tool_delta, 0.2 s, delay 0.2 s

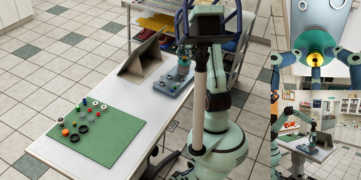R 331 1068 1610, 1 100 0, -53 1 85, 36, tips 0 -26 147, 23 13 147, -22 13 147. Base. Camera 1225, 0 64 76, 100 0 0

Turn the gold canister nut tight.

R500499500500500396501t500500500i499500500m500501500 B500500500
